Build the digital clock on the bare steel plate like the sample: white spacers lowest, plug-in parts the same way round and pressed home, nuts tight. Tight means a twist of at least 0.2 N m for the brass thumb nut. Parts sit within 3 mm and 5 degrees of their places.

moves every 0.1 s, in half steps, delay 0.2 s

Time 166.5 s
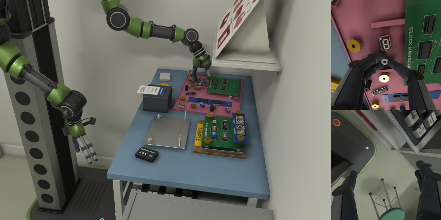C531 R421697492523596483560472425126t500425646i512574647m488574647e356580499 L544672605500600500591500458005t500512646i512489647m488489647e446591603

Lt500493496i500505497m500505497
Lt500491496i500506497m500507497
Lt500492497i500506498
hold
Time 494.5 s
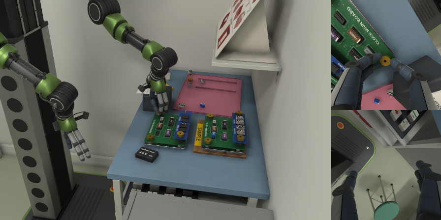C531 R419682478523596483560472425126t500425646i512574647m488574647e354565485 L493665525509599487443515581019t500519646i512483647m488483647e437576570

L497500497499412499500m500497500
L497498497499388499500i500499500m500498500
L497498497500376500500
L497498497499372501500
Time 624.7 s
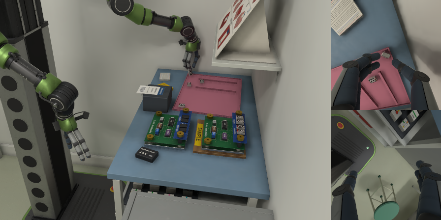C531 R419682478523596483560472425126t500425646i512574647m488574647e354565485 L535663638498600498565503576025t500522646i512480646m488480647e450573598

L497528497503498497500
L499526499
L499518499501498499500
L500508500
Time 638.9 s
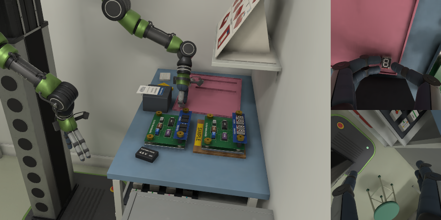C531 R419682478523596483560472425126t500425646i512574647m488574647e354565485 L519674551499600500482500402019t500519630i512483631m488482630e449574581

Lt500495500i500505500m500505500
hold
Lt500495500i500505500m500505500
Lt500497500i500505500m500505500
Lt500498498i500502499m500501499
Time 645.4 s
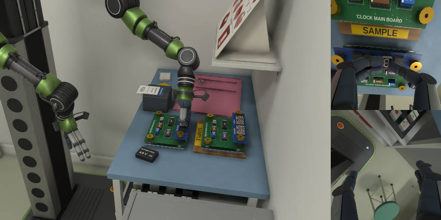C531 R419682478523596483560472425126t500425646i512574647m488574647e354565485 L518660495500600500483500401009t500513630i512487631m488487631e458566558

L497502500500500500500
L497504500
L499506501
L499506501
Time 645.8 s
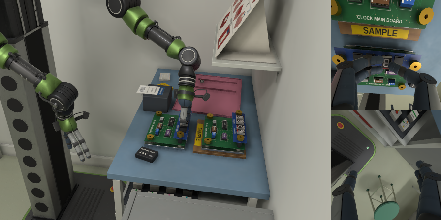C531 R419682478523596483560472425126t500425646i512574647m488574647e354565485 L518660495499600500483500401009t500513630i512487631m488487631e459565557

hold
hold
hold
L499500501
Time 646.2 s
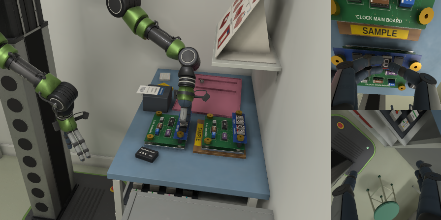C531 R419682478524596483560472425126t500425646i512574647m488574647e354565485 L518660494500600500483500401009t500513629i512487631m488487631e459565557

L499496501
L497494503
L494494503
hold
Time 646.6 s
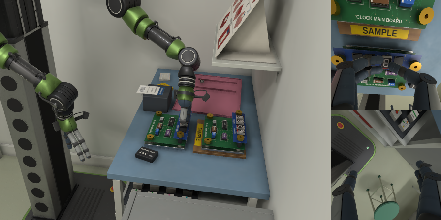C531 R419682478523596483560472425126t500425646i512574647m488574647e354565485 L518660495500600500483500401009t500513629i512487631m488487631e459565557

L494500503
hold
L499504501
L499504501
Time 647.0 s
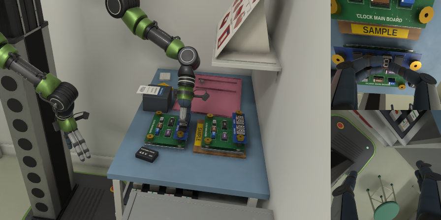C531 R419682478523596483560472425126t500425646i512574647m488574647e354565485 L517660495500600500483500401009t500513629i512487631m488487631e458566558

L499506501
hold
hold
hold
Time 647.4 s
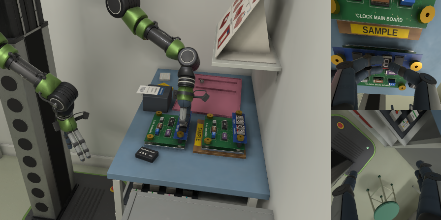C531 R419682478523596483560472425126t500425646i512574647m488574647e354565485 L517661495499600500483500401009t500513629i512487631m488487631e459565557

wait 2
L499504501
L499508501
L499512501
L497516503
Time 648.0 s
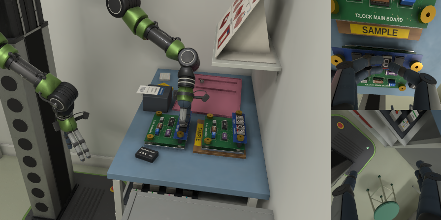C531 R419682478523596483560472425126t500425646i512574647m488574647e354565485 L518661495500600500483500401009t500513629i512487631m488487631e459565557

L497520503
L497524503
hold
hold
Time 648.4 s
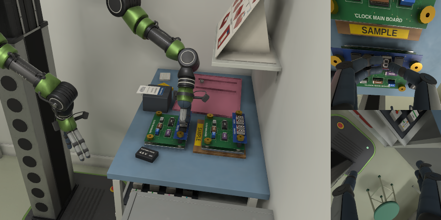C531 R419682478524596483560472425126t500425646i512574647m488574647e354565485 L518661494500600499483499401009t500513628i512486630m488486630e460564556

hold
L497520503503500500500
hold
hold
hold
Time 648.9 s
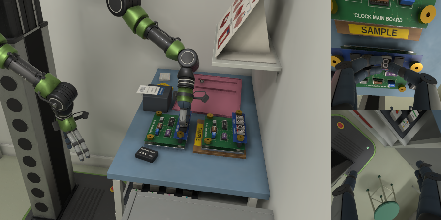C531 R419682478524596483560472425126t500425646i512574647m488574647e354565485 L518662494500600500483500401010t500512628i512486630m488486630e460564556

L497510503t500496499i500505499m500504499
L499500501t500500501i500501500m500501500
L499498501t500502500i500499500m500499500
L499494501t500503500i500497500m500497500
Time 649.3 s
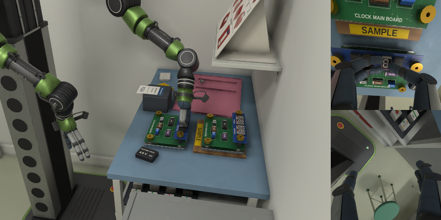C531 R419682478524596483560472425126t500425646i512574647m488574647e354565485 L518662494500600500483500401010t500513628i512486630m488486630e459565556

L501478507500496500500t500504500i500496500m500496500
L503460520500490500500t500504500m500497500
L511456557500470500500t500503501
L520466596500450500500t500503501
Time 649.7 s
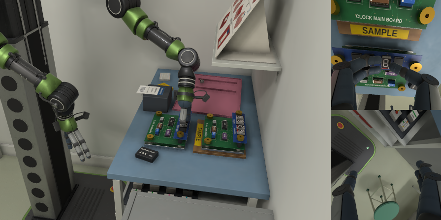C531 R420682478523596483560472425126t500425646i512574647m488574647e354565485 L518659495500600500485500401017t500516628i512483630m488482630e457567558

L528482625500436500500
L532494634500428500500
L534500636500428500500
L532504637500426500500
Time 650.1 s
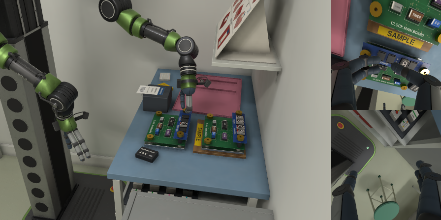C531 R419681478523596483560472425126t500425646i512574647m488574647e354565485 L523655516499600500523500403020t500519629i512482630m488482630e447573570

L532506637500428500500
L532506634501428499500
L531506625501434499500
L527504612501440499500
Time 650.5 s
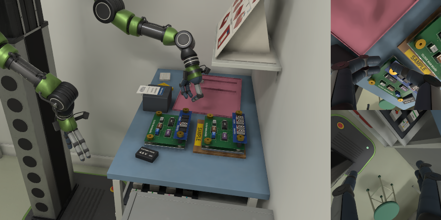C531 R419682478523596483560472425126t500425646i512574647m488574647e354565485 L528656536499600499557500418020t500519629i512482630m488482630e440576579

L520504588503452500500
L515502564503464500500
L508502537
hold
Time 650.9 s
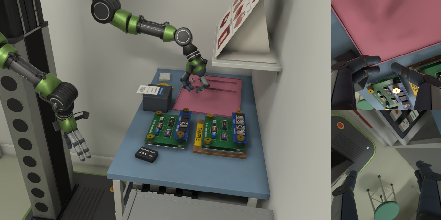C531 R419681478523596483560472425126t500425646i512574647m488574647e354565485 L532656552499600499579500439020t500519629i512482630m488482630e437577582

hold
hold
hold
R499504501 L499504501
R499518501e500518500 L499516501e499518501
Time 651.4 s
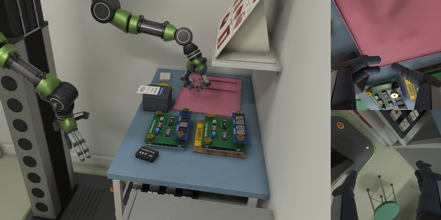C531 R419682478523596483560472425126t500425646i512574647m488574647e354565485 L532657555499600500582501442020t500519629i512482630m488482630e437577582

R500536500e500536500 L499534501e499536501
R500552500e501552501 L499552499e500552500
R500560500e504558501 L499560499e500554500
R499562499e506556500 L499562499e501554499
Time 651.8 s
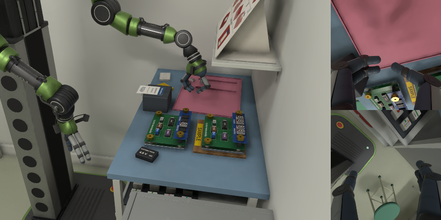C531 R419688478523596483560472425126t500425646i512574647m488574647e354570485 L532663555499600500581501442020t500519629i512482630m488482630e437582582

R499554499e501554501 L500552500e500554500
R497538500e493544501 L499536501e496550501
R499518501
hold
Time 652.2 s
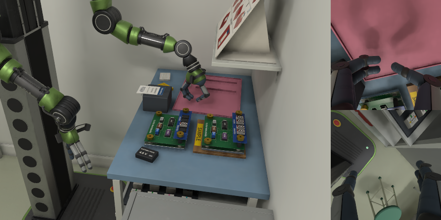C531 R419696478523596483560472425126t500425646i512574647m488574647e354579485 L532671555499600500581501442020t500519629i512482630m488482630e437591582

hold
hold
hold
L506498525500494500500
L514496554499486499500t500498499i500502499m500501499
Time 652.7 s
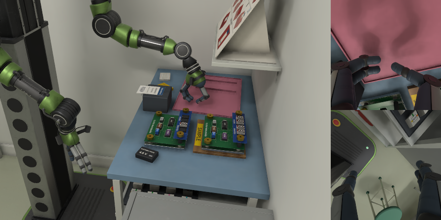C531 R419697478523596483560472425126t500425646i512574647m488574647e354581485 L532672555499600500581501442020t500519629i512482630m488482630e437593582

L524494595499476499500t500501500i500500501m500500501
L529492626500470500500t500497499i500502499m500502499
L535490646501466499500t500500501i500500501m500500501
L538490654501464499500
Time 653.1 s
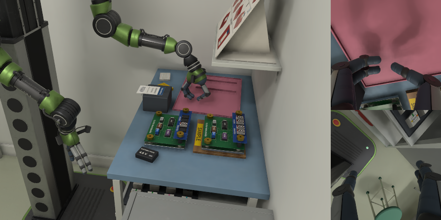C531 R419697478523596483560472425126t500425646i512574647m488574647e354581485 L536671568500600499587500451019t500518628i512482631m488482630e438593584

L538492654501464499500
L538492651501464499500
L534496641503466500500
L531498625501470499500
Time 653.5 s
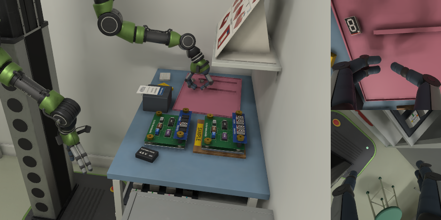C531 R419697478523596483560472425126t500425646i512574647m488574647e354581485 L541670590500600499595500468019t500518629i512482631m488482631e443591589

L524500600501476499500
L517500574501484499500
L508498542
L504498518501496501500
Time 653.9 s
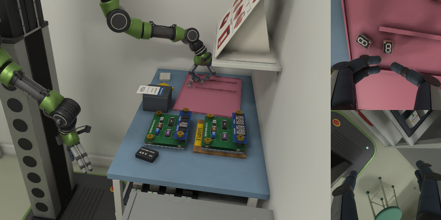C531 R419697478523596483560472425126t500425646i512574647m488574647e354581485 L547670611501600499599499485019t500518629i512482631m488482631e449589594

hold
hold
hold
hold
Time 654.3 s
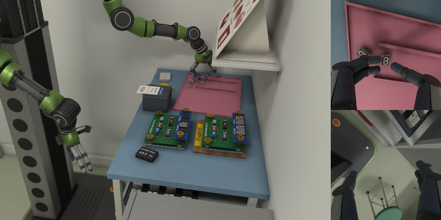C531 R419697478523596483560472425126t500425646i512574647m488574647e354581485 L548670615500600500599500488019t500518629i512482631m488482631e451588595

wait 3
L496516499
L496528499501500499500
L496528499
hold
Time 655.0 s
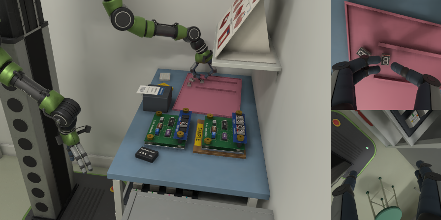C531 R419697478523596483560472425126t500425646i512574647m488574647e354581485 L547672615500600500599500487019t500518629i512482631m488482631e451588595

hold
hold
L497498500
hold
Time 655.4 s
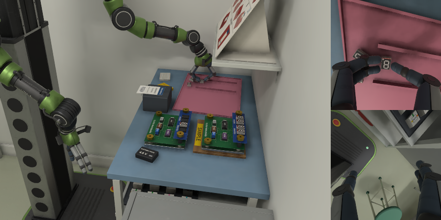C531 R419697478523596483560472425126t500425646i512574647m488574647e354581485 L547674615500600500599500487018t500518629i512483631m488482631e451588595

Lt500495500i500506500m500505500
hold
Lt500495500i500506500m500505500
Lt500499499i500501499m500501499
Lt500497498i500502498m500502498
Li500502498
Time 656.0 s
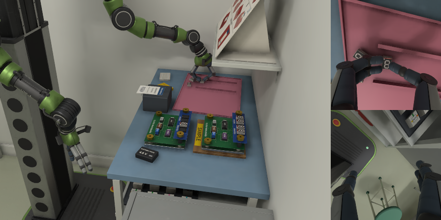C531 R419697478523596483560472425126t500425646i512574647m488574647e354581485 L547674615500600500599500487010t500514629i512487631m488487630e451588595

Lt500497499i500503499m500503499
Lt500496499
Lt500496498i500504498m500504499
Lt500495497i500505497m500504498
Lm500505498
hold
L499496499500502500500t500493496i500506497
L496476493500510500500m500506497
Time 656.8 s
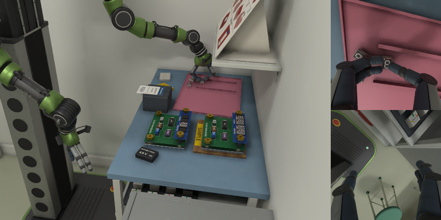C531 R419697478523596483560472425126t500425646i512574647m488574647e354581485 L547674615500600500599500487009t500514629i512487631m488487630e451588595

L494456486500524500500
L486452466500556500500
L480464446500588500500
L476480431499612501500
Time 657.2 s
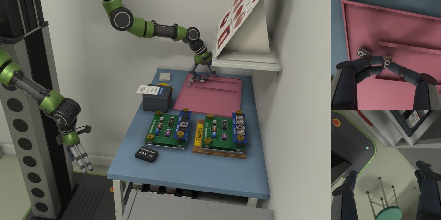C531 R420697478523596483560472425126t500425646i512574647m488574647e354581485 L546669613500600501597500475009t500514629i512487631m488487630e449589594

L476492425499622501500
L475498424499626501500
L475502424497626500500
L475504424497626500500
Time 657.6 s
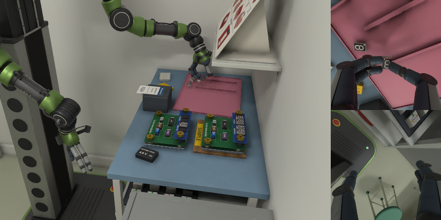C531 R419697478523596483560472425126t500425646i512574647m488574647e354581485 L542667601500600501560501420009t500514629i512487631m488487630e451588594

L475504424499626501500
L473506425499626501500
L473506425499624501500
L475506426497624503500
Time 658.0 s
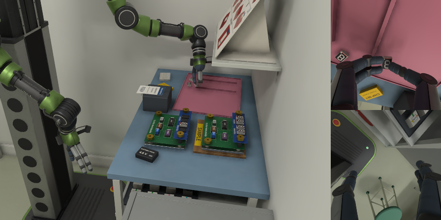C531 R419697478523596483560472425126t500425646i512574647m488574647e354581485 L538668587501600501481501402009t500514629i512487631m488487630e458586592

L475506426497624503500
L479504425500624503500
L482502425500624503500
L486498424500624500500
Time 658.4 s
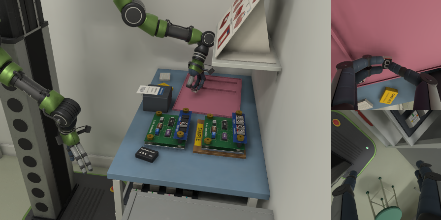C531 R420697478523596483560472425126t500425646i512574647m488574647e354581485 L534669574500600500421500439009t500514629i512487631m488487630e467581587

L489496424499624501500
L486498424500624500500
L483498424500624500500
L475496426500624497500
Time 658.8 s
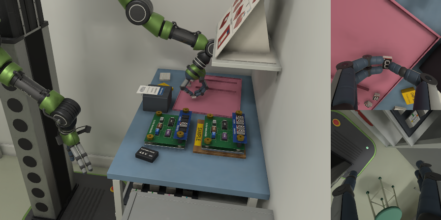C531 R419697478523596483560472425126t500425646i512574647m488574647e354581485 L533669563500600500400500499009t500514629i512487631m488487630e473577576

L468492425501624496500
L462480419501624496500
L461464409501624496500
L466442395501618499500
